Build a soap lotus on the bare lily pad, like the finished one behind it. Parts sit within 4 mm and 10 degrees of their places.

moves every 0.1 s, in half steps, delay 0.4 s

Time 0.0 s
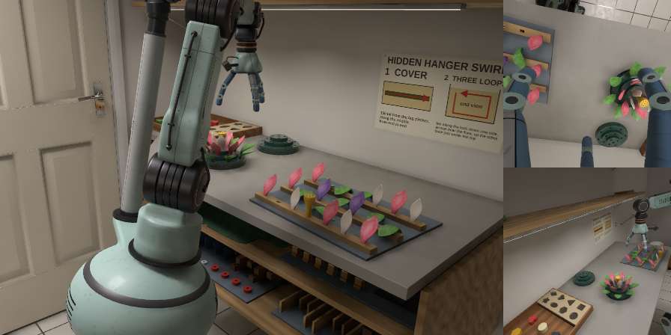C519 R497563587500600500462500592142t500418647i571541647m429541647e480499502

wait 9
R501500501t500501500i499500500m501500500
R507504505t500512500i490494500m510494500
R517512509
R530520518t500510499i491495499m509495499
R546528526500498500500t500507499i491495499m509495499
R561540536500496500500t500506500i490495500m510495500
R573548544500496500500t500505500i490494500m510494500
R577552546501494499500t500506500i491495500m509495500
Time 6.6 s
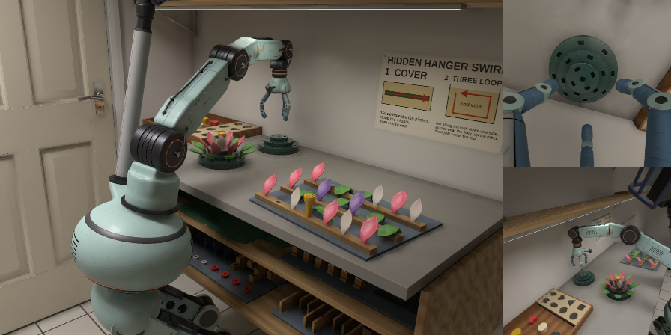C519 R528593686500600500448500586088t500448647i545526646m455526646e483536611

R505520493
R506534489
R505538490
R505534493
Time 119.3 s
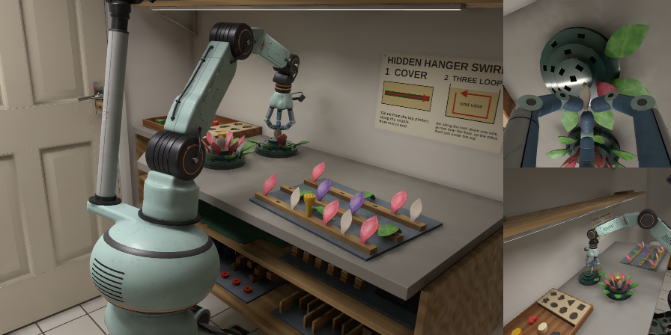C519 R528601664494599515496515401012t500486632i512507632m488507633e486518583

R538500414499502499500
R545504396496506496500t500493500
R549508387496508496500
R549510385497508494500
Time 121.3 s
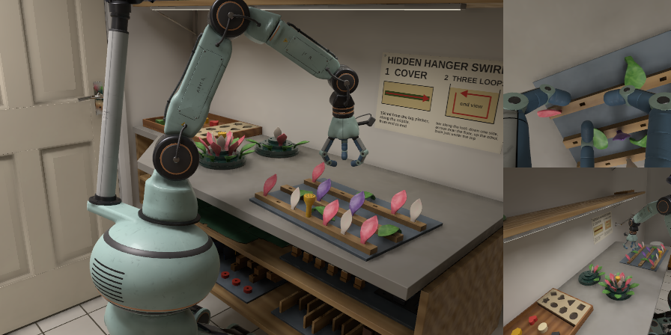C519 R572604560512599508478511403047t500468632i528516632m473516633e486503549

R510528491
R504520499
R501510501
hold
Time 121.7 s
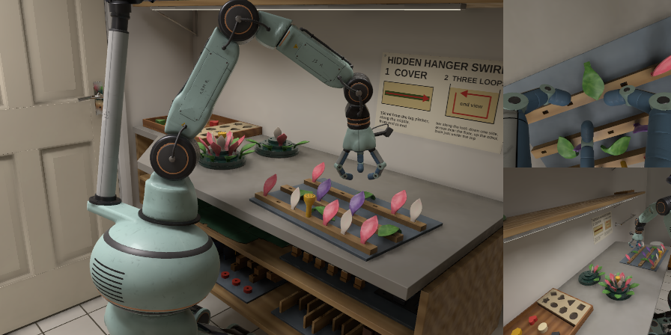C519 R579607544514599507477510403047t500468632i528516632m473516633e493505545

hold
hold
R499514501499504499500
R497528503499508499500
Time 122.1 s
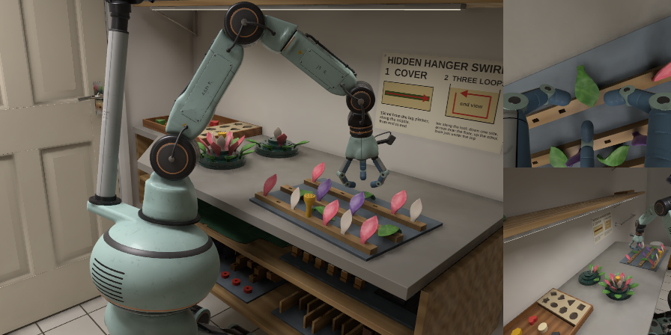C519 R581612543515599507477510403047t500468632i528516632m473516633e496507545

R500530503
R504524502
R504522502
R501520501
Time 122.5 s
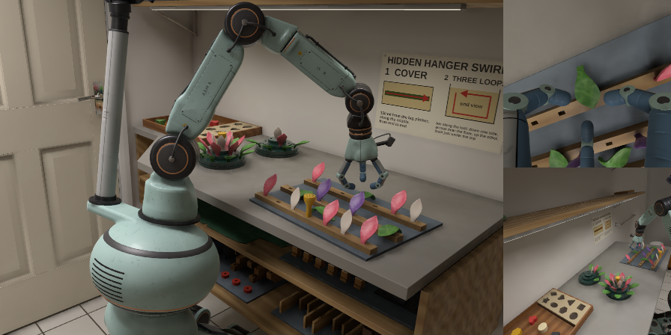C519 R580614543515599506475510404047t500468632i528516632m473516633e496507545

R501512501
R501506501
hold
R500502500
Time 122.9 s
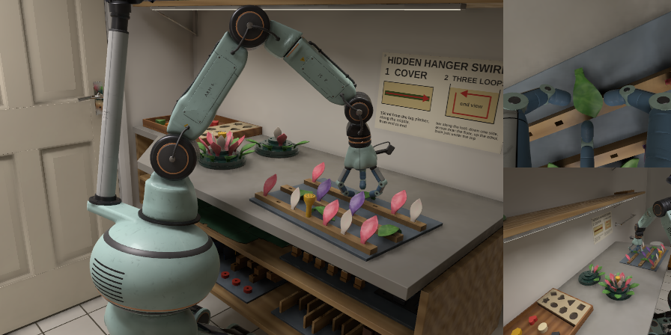C519 R581620543515599505473510404047t500468632i528516632m473516633e500509545

Rt500505500i495497500m505497500
Rt500511500i490494500m509494500
hold
Rt500501499i499499499m501499499
R500502500500502500500t500502497i496497496m504498496
